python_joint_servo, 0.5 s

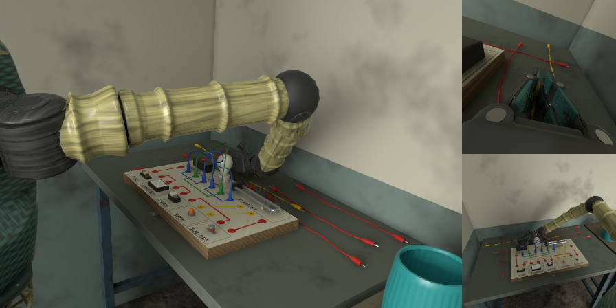R joints 103 49 38 84 50 -33 42, 910 -289 29, 56 77 -30, 81 -58 0, 11. Torso joints 579. Base. Camera -461 -766 566, 89 31 -33, 34 -94 5
arm.servo_j([1.798, 0.847, 0.668, 1.466, 0.865, -0.582, 0.742])
arm.gripper.move(0.011)
torso.move(0.579)
base.move(0.000, 0.000, 0.000)

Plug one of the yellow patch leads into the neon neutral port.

arm.servo_j([1.661, 0.930, 0.914, 1.466, 0.565, -0.497, 0.938])
arm.gripper.move(0.000)
